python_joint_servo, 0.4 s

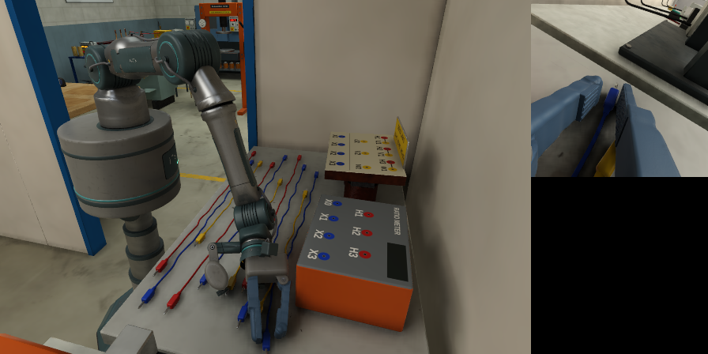R joints 43 76 80 -129 52 -23, 482 -639 19, 8 -93 -36, -99 -11 5, 23. Torso joints 310. Base. Camera 503 -1032 532, -2 89 -46, 100 1 -2
arm.servo_j([0.758, 1.325, 1.397, -2.243, 0.912, -0.396])
arm.gripper.move(0.023)
torso.move(0.310)
base.move(0.000, 0.000, 0.000)

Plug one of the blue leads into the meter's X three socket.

arm.servo_j([0.758, 1.331, 1.393, -2.243, 0.912, -0.396])
arm.gripper.move(0.000)
